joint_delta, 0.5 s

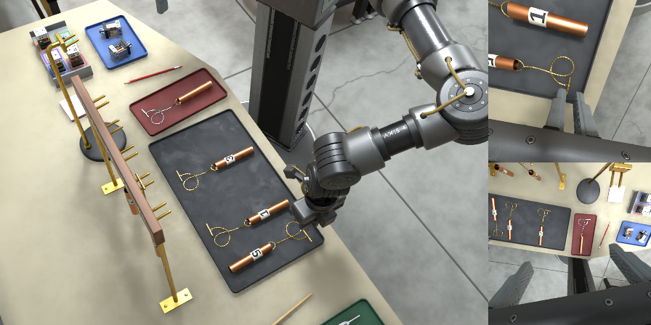R joints 138 3 -102 88 -84 48 172, 456 -34 486, 0 0 -100, 0 -100 0, 110. L joints 93 56 -121 106 -63 -6 25, 453 415 68, 0 0 -100, -92 39 0, 13. Torso joints 779. Base. Camera 937 528 1080, -44 -28 -85, -59 81 4

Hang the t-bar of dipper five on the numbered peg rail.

R500501500501500500500500 L457495496428540505449500 B500500500
